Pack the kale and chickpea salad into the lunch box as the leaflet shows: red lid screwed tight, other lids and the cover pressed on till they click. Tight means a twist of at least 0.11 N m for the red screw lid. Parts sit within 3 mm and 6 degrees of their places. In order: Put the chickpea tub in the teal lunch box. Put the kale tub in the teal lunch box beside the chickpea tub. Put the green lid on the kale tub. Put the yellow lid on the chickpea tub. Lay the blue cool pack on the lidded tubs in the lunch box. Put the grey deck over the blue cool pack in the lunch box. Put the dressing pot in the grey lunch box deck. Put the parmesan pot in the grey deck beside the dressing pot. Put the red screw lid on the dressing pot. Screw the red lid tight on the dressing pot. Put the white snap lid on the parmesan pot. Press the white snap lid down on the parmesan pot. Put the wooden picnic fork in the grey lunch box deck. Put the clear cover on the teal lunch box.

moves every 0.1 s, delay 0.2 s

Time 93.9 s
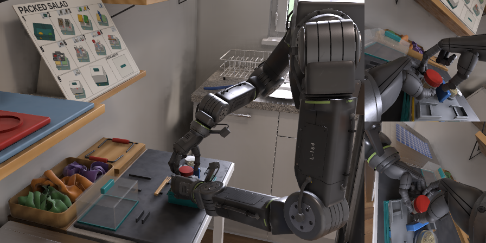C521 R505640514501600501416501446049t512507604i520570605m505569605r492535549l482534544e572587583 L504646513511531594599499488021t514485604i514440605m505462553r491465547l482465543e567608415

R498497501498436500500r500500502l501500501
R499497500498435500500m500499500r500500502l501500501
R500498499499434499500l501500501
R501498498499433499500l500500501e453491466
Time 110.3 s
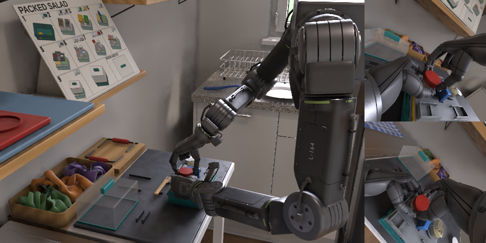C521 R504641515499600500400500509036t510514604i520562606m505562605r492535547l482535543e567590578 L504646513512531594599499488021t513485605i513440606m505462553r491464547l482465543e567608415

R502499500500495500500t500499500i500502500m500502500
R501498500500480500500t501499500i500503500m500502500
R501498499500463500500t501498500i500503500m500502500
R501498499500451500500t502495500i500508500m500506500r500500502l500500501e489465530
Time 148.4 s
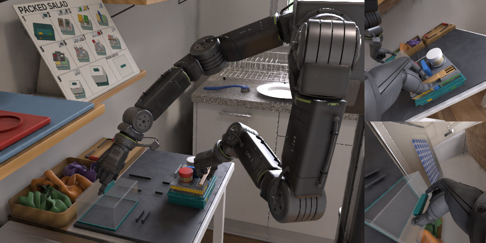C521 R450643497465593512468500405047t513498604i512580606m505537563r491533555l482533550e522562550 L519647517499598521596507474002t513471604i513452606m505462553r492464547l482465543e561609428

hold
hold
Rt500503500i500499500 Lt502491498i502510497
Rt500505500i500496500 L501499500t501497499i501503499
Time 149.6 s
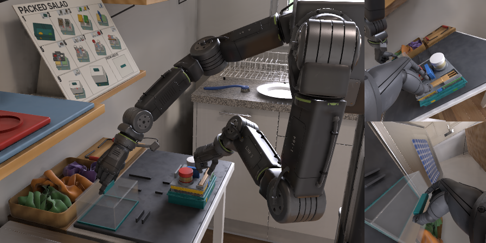C521 R450643497465593512468500405040t513503604i513574606m505537563r491533555l482533550e522562550 L519640516499598522596507472008t512475605i513448606m506462553r492464547l482465543e560609427

Rt501521498i502479498 L490490445506519501500m500501505r500500502l501501505
Rt501522498i502478498m500500497r500500498l501500498 L489496443507520501500m500500504r500500502e475462419
Rr500500498l501500498 L490498442507520501500m500500504l501500503e474452420
R502497500m500500497r500500498 L489499442507520501500r500500502
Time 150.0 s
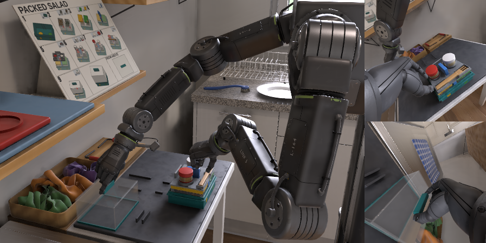C521 R450643497465593512468500405036t513506605i513573606m505537560r492533553l482533548e522562550 L516632501502596527589511456011t512477605i513444605m506463558r492466551l482467547e554604406

R502488500r500500498l500500498 L490499445507520501500r500500502l500500501
R503476501 L490499448506518501500
R508460503t501522497m500500498r500500498l500500498e495467521 L492498458505514501500
R514449506e498459530 L494499470504510501500r500500501
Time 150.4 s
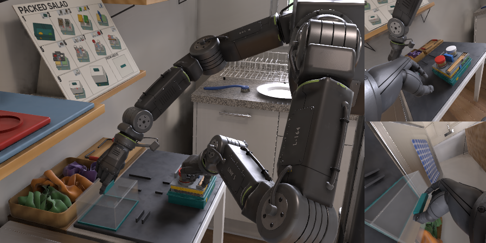C521 R450642496465593512468500405036t513506605i514573606m505537557r492533551l483533546e522561550 L513631481508594534575516436011t512477605i513444605m506463562r492466554l482467550e546586379

R526446511e505458540 L497499484
R538451515i500478497m500500498r500501499l500501499
R548462520
R555471522
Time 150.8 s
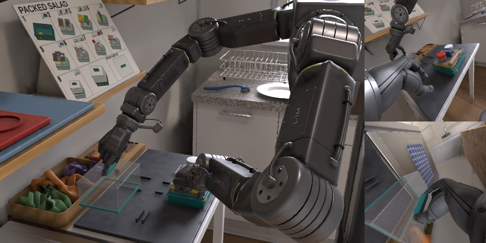C521 R453626498464593513468500405036t513506605i514573606m505537555r492533549l482533544e521547560 L510631469512592537565521427011t512477605i513444605m506463562r492466555l482467550e542571369

R559480523t502521498m500501499r500501499l500501499
R560485523
R561488524
R561488525
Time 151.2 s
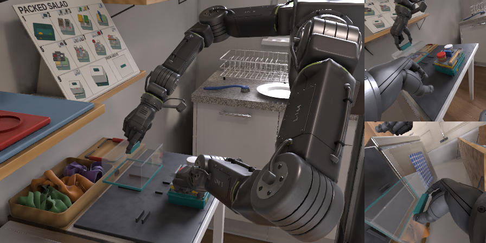C521 R471615505464592512468500405036t513506605i512572605m505537553r492534548l482534543e530542578 L510631469512592537565521427011t512477605i513444605m506463562r492466555l482467550e541570368

R561488525500499500500t500522498i503480498r499501499
R560490524
R557498523
R551507520
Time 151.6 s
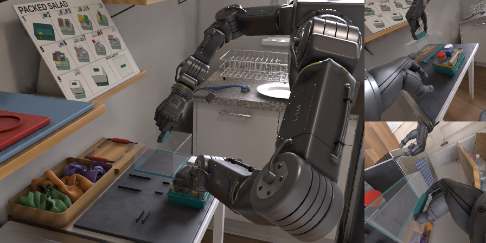C521 R492610514464592512468500405037t514505605i512572606m505538553r492535547l482535543e545542593 L510631469512592537565521427011t512477605i513444605m506463562r492466555l482467550e541570368

R536515514e528507512
R520519507
R508515503
hold
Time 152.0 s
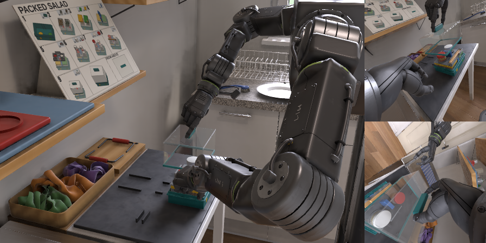C521 R509612522463592512468500405037t513506605i514572606m505538553r491536547l482535543e560544602 L510631469512592537565521427011t512477605i513444605m506463562r492466555l482467550e541570368

L501499499
hold
hold
hold
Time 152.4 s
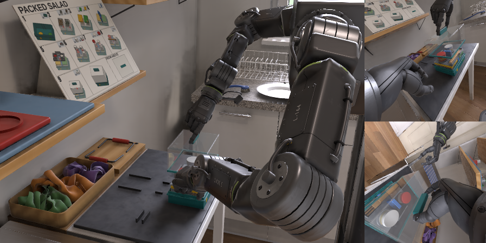C521 R511616522464593512468500405037t513506605i514572606m505538553r491536547l482535543e562546602 L510631469512592537565521427011t512477605i513444605m506463562r492466555l482467550e541570368

hold
R500500500
hold
R500499500
